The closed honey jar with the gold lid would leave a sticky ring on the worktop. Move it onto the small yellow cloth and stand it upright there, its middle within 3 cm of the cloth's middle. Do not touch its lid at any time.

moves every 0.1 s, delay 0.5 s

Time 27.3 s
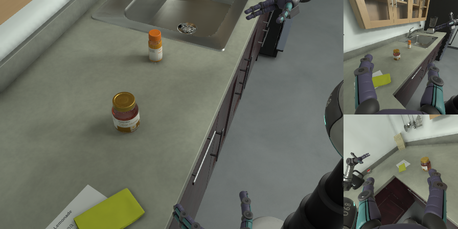C549 R556606416420519443452536580083t500450596i508549597m492549597e642612452 L517606302469513594595512530083t500550596i508451597m492451597e576631254

hold
L498503506500499500500
L494509516499498499500
L490516527499497498500
L486521536498495497500
L484524541498493497500
L484525542498493496500
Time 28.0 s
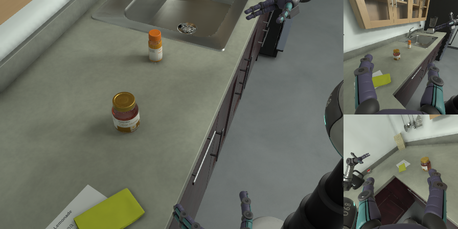C549 R556606416420519443452536580083t500450596i508549597m492549597e642612452 L517606302469513594595512530083t500550596i508451597m492451597e576631254

L484525543497493496500
L483525542497491496500
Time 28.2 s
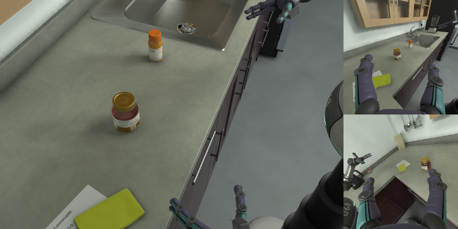C549 R556606416420519443452536580083t500450596i508549597m492549597e642612452 L515609307467514593594511532083t500550596i508451597m492451597e576630254

L486520534498492497500
L492512523499496498500
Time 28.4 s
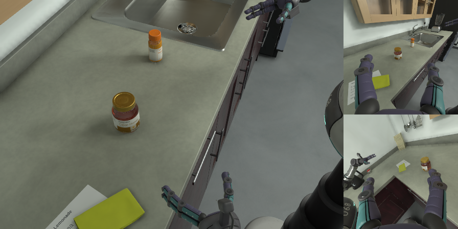C549 R556606416420519443452536580083t500450596i508549597m492549597e642612452 L512614315463517592593510535083t500550596i508451597m492451597e574628253

L494508514499497499500
L495507512499497499500
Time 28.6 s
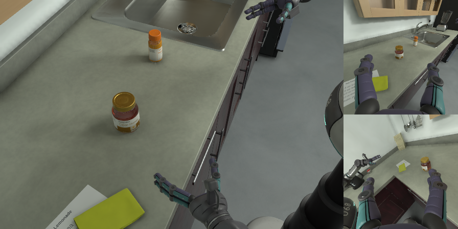C549 R556606416420519443452536580083t500450596i508549597m492549597e642612452 L508620325459520589591507540083t500550596i508451597m492451597e571624253

L496507513499498498500
L495507513499498499500
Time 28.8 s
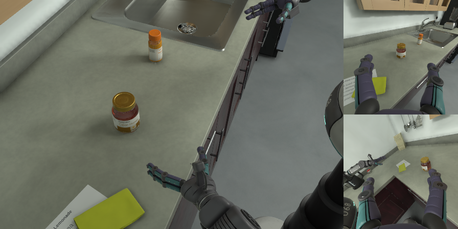C549 R556606416420519443452536580083t500450596i508549597m492549597e642612452 L505625334454523586589506546083t500550596i508451597m492451597e563616255

L494508515500497499500
L490514524499495498500
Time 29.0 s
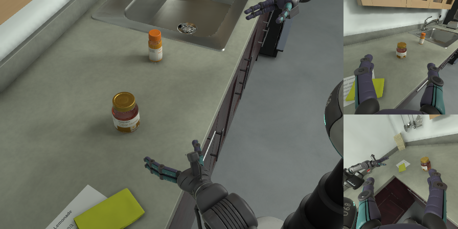C549 R556606416420519443452536580083t500450596i508549597m492549597e642612452 L504628338452524585588505548083t500550596i508451597m492451597e558612257

L486520534498493497500
L485523540498492496500e469522535
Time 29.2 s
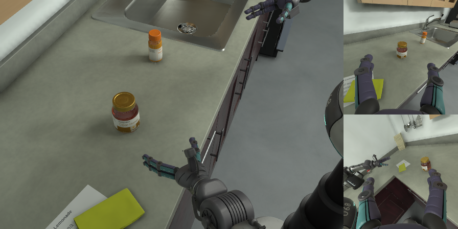C549 R556606416420519443452536580083t500450596i508549597m492549597e642612452 L503629341452526584587505549083t500550596i508451597m492451597e555610259

L485524542498492496500e472527540
L485524541498493497500e478531542
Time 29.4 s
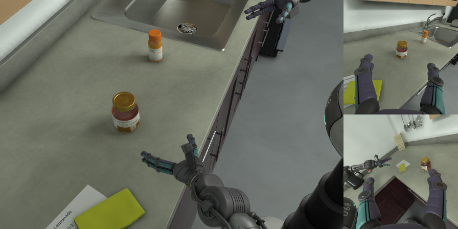C549 R556606416420519443452536580083t500450596i508549597m492549597e642612452 L502631344451527583586505550083t500550596i508451597m492451597e552610261

L485523540498494497500e485532542
L488519532498496497500e492527535
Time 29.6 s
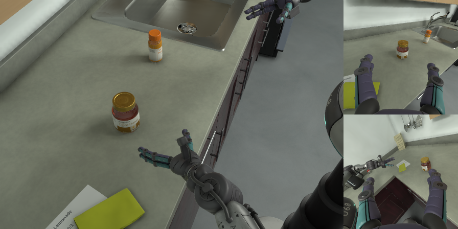C549 R556606416420519443452536580083t500450596i508549597m492549597e642612452 L499635350448528580584504554083t500550596i508451597m492451597e547612265

L492514523499497498500e496519527
L496507513e499511515
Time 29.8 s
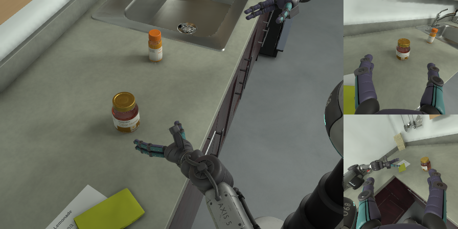C549 R556606416420519443452536580083t500450596i508549597m492549597e642612452 L496640360444531577581502559083t500550596i508451597m492451597e541617273

hold
L500500500
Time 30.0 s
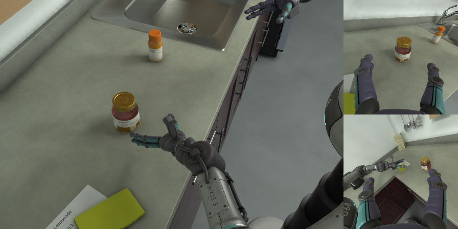C549 R556606416420519443452536580083t500450596i508549597m492549597e642612452 L492645369441534573578501563083t500550596i508451597m492451597e536623282

hold
L500500500
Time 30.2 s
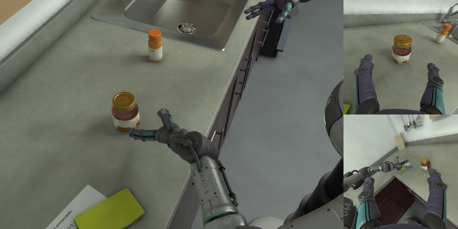C549 R556606416420519443452536580083t500450596i508549597m492549597e642612452 L490649375440536571576500565083t500550596i508451597m492451597e534630291

L496505505
L491513511e500511516
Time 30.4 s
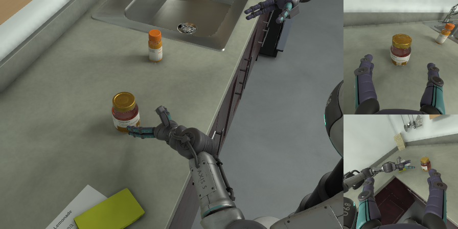C549 R556606416420519443452536580083t500450596i508549597m492549597e642612452 L489650377439536571576500566083t500550596i508451597m492451597e534632294

L485519517e502517525
L482522522e502516532
L481521523
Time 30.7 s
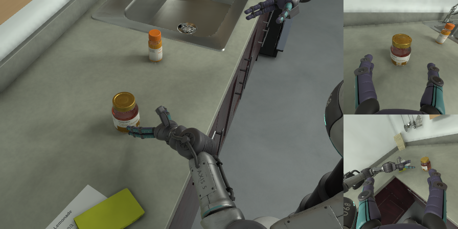C549 R556606416420519443452536580083t500450596i508549597m492549597e642612452 L489651377439536571576500565083t500550596i508451597m492451597e534633295

L481519522
L483515519
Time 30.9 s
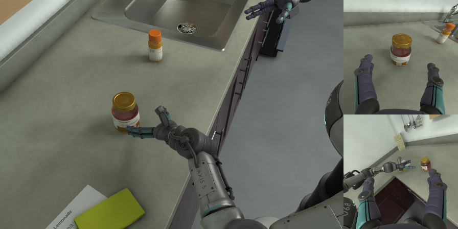C549 R556606416420519443452536580083t500450596i508549597m492549597e642612452 L489652378439536571576500565083t500550596i508451597m492451597e534633296

L486511515t500499500i500501500m500501500
L489508512t500495500i500505500m500505500
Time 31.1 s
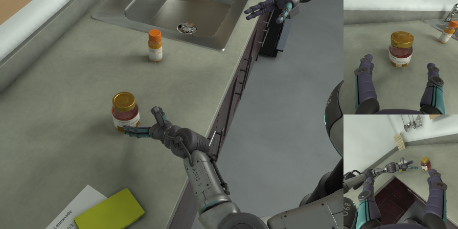C549 R556606416420519443452536580083t500450596i508549597m492549597e642612452 L485656382439536571576500565083t500550596i508451597m492451597e534637301

L491505509
L494502505t500495500i500505500m500505500
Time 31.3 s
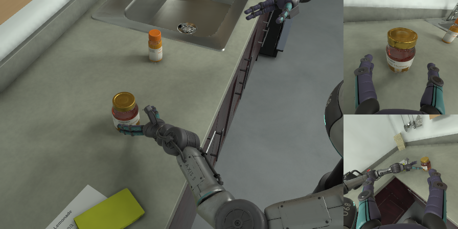C549 R556606416420519443452536580083t500450596i508549597m492549597e642612452 L481661387439536571576500565083t500550596i508451597m492451597e534639309

Lt500496500i500504500m500504500
Lt500496500i500505500m500505500
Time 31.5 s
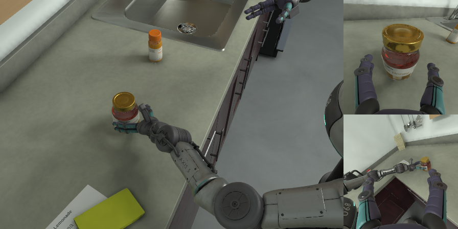C549 R556606416420519443452536580083t500450596i508549597m492549597e642612452 L478664392439536571576500565083t500550596i508451597m492451597e534638316

Li500504500m500504500
Lt500497500i500504500m500504500
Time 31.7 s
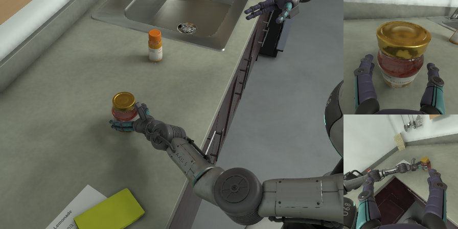C549 R556606416420519443452536580083t500450596i508549597m492549597e642612452 L475666395439536571576500565083t500548596i508452597m492452597e535637322

Li500504500m500504500
Lt500497500i500504500m500504500
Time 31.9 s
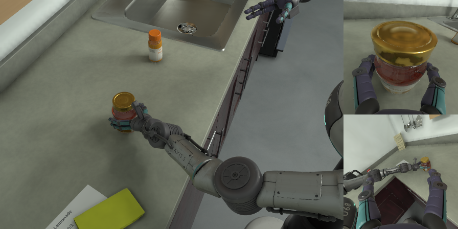C549 R556606416420519443452536580083t500450596i508549597m492549597e642612452 L474667396439536571576500565078t500545596i508456597m492456597e535635326

Lt500497500i500505500m500501500
Li500502500m500502500
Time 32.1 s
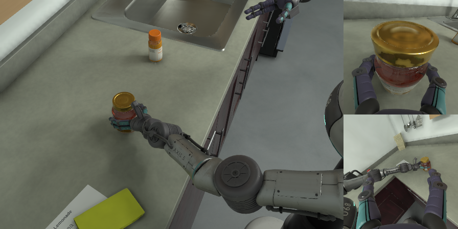C549 R556606416420519443452536580083t500450596i508549597m492549597e642612452 L474667396439536571576500565072t500542596i508459597m492459597e535635326

Lt500485501i500512501m500513501
Lt500472497i500522499m500523499
Lt500465494i500528497m500528497
hold
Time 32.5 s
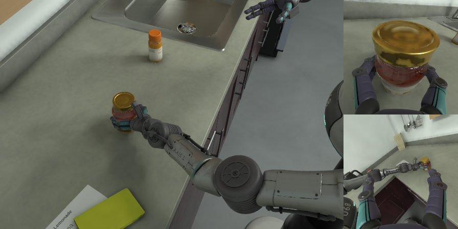C549 R556606416420519443452536580083t500450596i508549597m492549597e642612452 L474667396439536571576500565066t500539596i508463597m492462597e535635326

Lt500465492i500528496m500529496
hold
L500493499
L500484499
L500476500
L501474500
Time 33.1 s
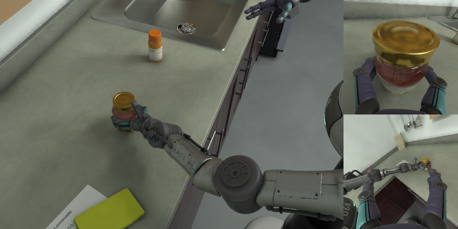C549 R556606416420519443452536580083t500450596i508549597m492549597e642612452 L474667396439536571576500565062t500537596i508464597m492464597e535635326

L501481500
hold
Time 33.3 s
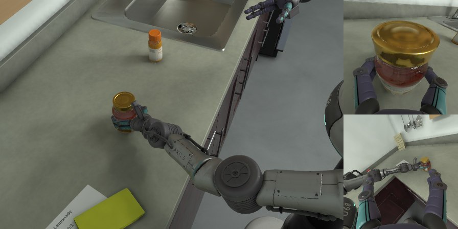C549 R556606416420519443452536580083t500450596i508549597m492549597e642612452 L474667396439536570576500565061t500537596i508464597m492464597e535635326

hold
hold
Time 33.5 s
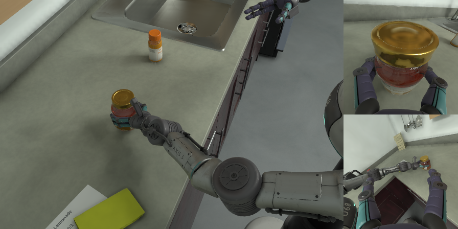C549 R555606416420519443452537580083t500450596i508549597m492549597e642612452 L473663396439536570576500565061t500537596i508464597m492464597e534634324

L500496487500499500500
L499495473500497500500
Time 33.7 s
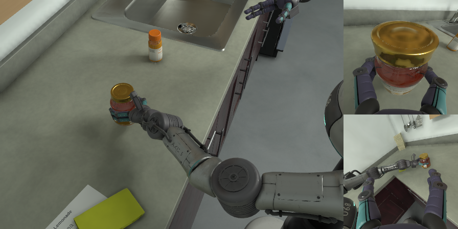C549 R556606416420519443452536580083t500450596i508549597m492549597e642612452 L474657396439536571576500565061t500537596i508464597m492464597e533632322

L498494461500496500500
L498493454500495500500
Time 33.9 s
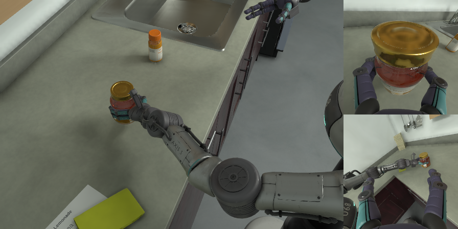C549 R556606416420519443452536580083t500450596i508549597m492549597e642612452 L474657396439536571576500565061t500537596i508464597m492464597e532631322

L499493449500494500500
L499494447500493500500
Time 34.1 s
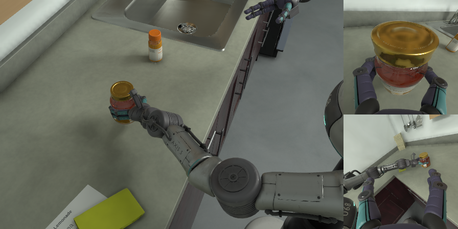C549 R556606416420519443452537580083t500450596i508549597m492549597e642612452 L474657396439536570576500565061t500537596i508464597m492464597e532631322

L498495447500493500500
L498495447500493500500
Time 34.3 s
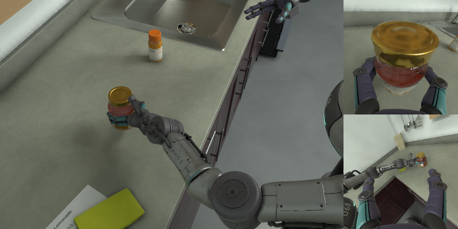C549 R556606416420519443452536580083t500450596i508549597m492549597e642612452 L473656388437536569574500568061t500537596i508464597m492464597e532632316

L498496447500494500500
L498498449500494500500
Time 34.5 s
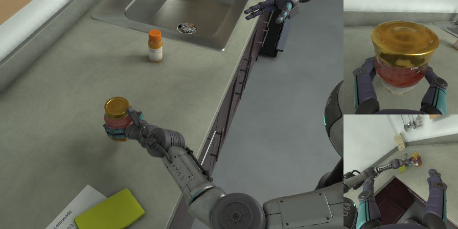C549 R556606416420519443452536580083t500450596i508549597m492549597e642612452 L472654378434536566571500571061t500537596i508464597m492464597e532633306

L498501452500494500500
L498505457500495501500
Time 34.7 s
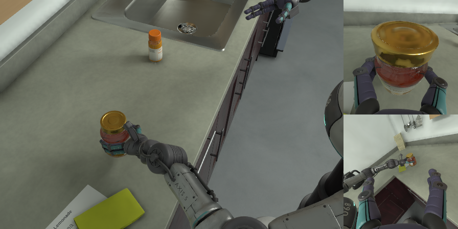C549 R556606416420519443452536580083t500450596i508549597m492549597e642612452 L472654366431536562567500574061t500537596i508464597m492464597e533633296

L499513467
L500519477500499500500e509509493
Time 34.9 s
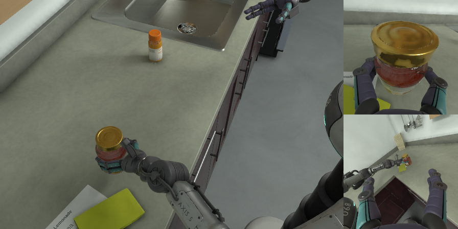C549 R556606416420519443452536580083t500450596i508549597m492549597e642612452 L471653354428537559563500578061t500537596i508464597m492464597e536632288

L500520487e507514499
L500520495
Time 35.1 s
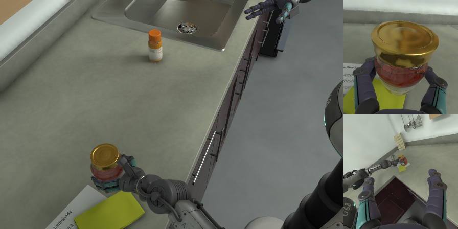C549 R556606416420519443452536580083t500450596i508549597m492549597e642612452 L470653343425537555559500581061t500537596i508464597m492464597e539630280

L500516499
L501510500
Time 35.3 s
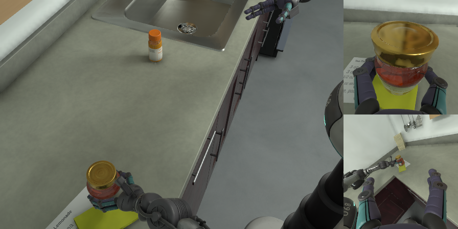C549 R556606416420519443452536580083t500450596i508549597m492549597e642612452 L469655334423536553557500582061t500537596i508464597m492464597e542629275

L501504500
L501501500
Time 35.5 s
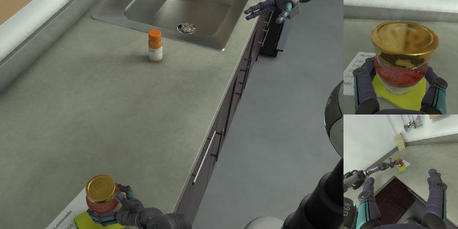C549 R556606416420519443452536580083t500450596i508549597m492549597e642612452 L469660329423536553556500583061t500537596i508464597m492464597e544631273

hold
hold
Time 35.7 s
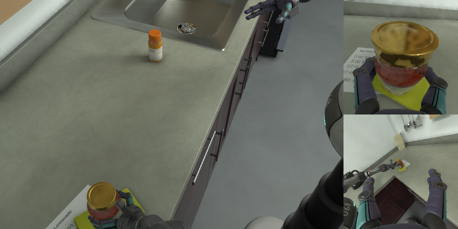C549 R556606416420519443452536580083t500450596i508549597m492549597e642612452 L469664329423536553556500583061t500537596i508464597m492464597e545634274

L500501500t500482500i500515500m500515500
Lt500501500i500500501m500500501
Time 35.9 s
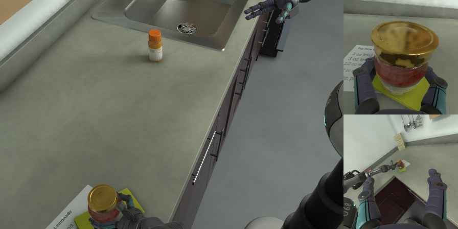C549 R556606416420519443452536580083t500450596i508549597m492549597e642612452 L469666329423536553556500583061t500537596i508464597m492464597e545636275

Li500499500m500499500
hold
Lt500501500i500499500m500500499
Lm500499500
Lt500505500i500496500m500495500
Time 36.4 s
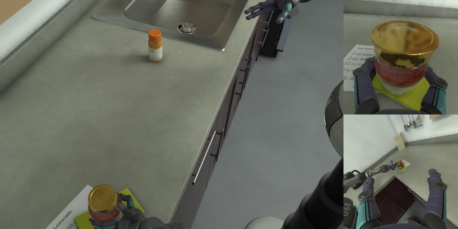C549 R556606416420519443452536580083t500450596i508549597m492549597e642612452 L469666329423536553556500583062t500537596i508464597m492464597e545636275

Lt500507500i500494500m500492500
Lt500505500m500495500
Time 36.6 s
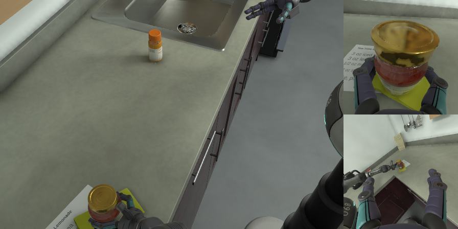C549 R556606416420519443452536580083t500450596i508549597m492549597e642612452 L469666329423536553556500583066t500539596i508462597m492462597e545636275

Li500497500
Lm500501500
hold
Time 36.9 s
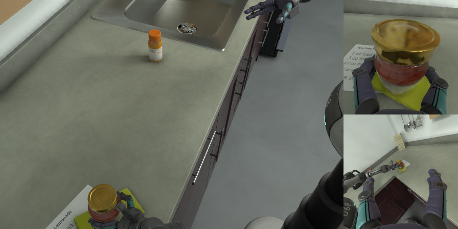C549 R556606416420519443452536580083t500450596i508549597m492549597e642612452 L469666329423536553556500583068t500540596i508461597m492461597e545636275

L506497496t500502500i500497500m500498500
L515492490t500504500i500495500m500495500
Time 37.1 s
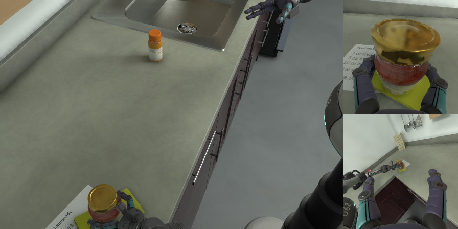C549 R556606416420519443452536580083t500450596i508549597m492549597e642612452 L469666329423536553556500583077t500545596i508457597m492456597e545636275

L525486483t500504500
L534480477
L533478478
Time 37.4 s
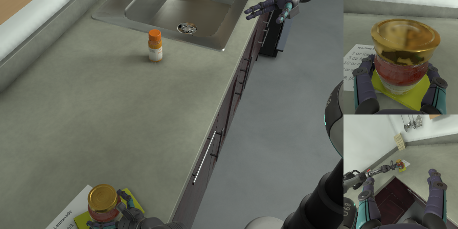C549 R556606416420519443452536580083t500450596i508549597m492549597e642612452 L469666329423536553556500583079t500546596i508455597m492455597e545636275

L520484488
hold
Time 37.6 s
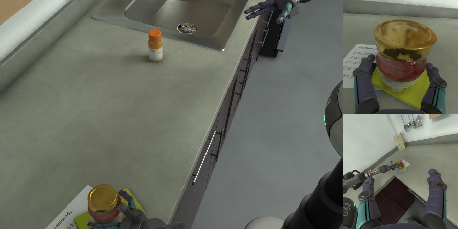C549 R556606416420519443452536580083t500450596i508549597m492549597e642612452 L471665328423536553556500583081t500547596i508454597m492454597e546636274

L500499500
hold
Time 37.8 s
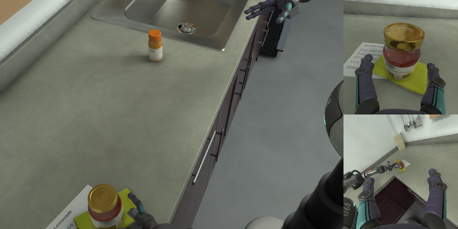C549 R556606416420519443452536580083t500450596i508549597m492549597e642612452 L477662323423536552556500583083t500550596i508450597m492451597e550634268

hold
L505477497
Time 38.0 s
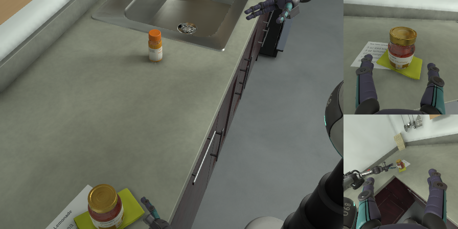C549 R556606416420519443452536580083t500450596i508549597m492549597e642612452 L484657319423536553556500583083t500550596i508450597m492450597e556628261

L509458495
L508470496500500499500
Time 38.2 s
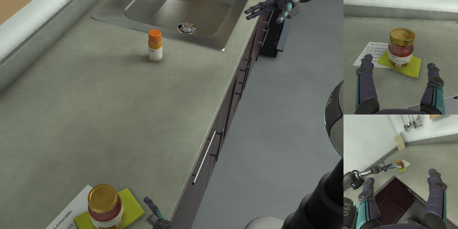C549 R556606416420519443452536580083t500450596i508549597m492549597e642612452 L484656319423536553556500583083t500550596i508450597m492451597e557627260

L503490498
hold
hold
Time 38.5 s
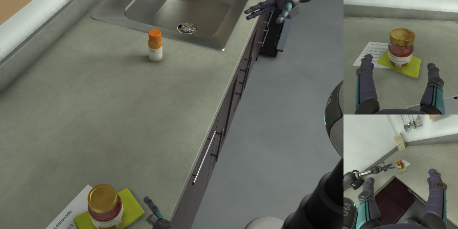C549 R556606416420519443452536580083t500450596i508549597m492549597e642612452 L484656319423536553556500583083t500550596i508450597m492451597e557627260

hold
hold
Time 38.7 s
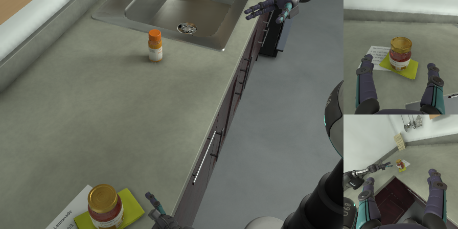C549 R556606416420519443452536580083t500450596i508549597m492549597e642612452 L486647317423536553556500583083t500550596i508450597m492451597e558618258

hold
hold
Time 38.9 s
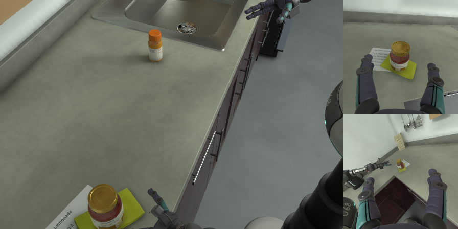C549 R556606416420519443452536580083t500450596i508549597m492549597e642612452 L487645317423537553556500583083t500550596i508450597m492451597e559615257

hold
hold
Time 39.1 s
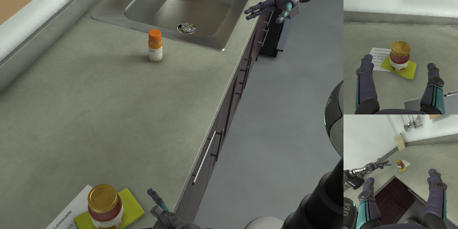C549 R556606416420519443452536580083t500450596i508549597m492549597e642612452 L487645317423537553556500583083t500550596i508450597m492451597e559615257

hold
hold
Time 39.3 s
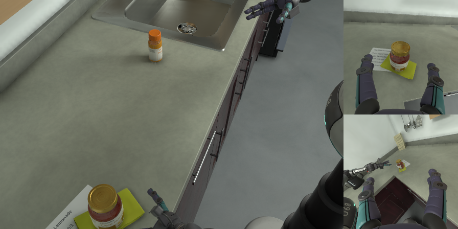C549 R556606416420519443452536580083t500450596i508549597m492549597e642612452 L487645317423537553556500583083t500550596i508450597m492451597e559615257

hold
hold
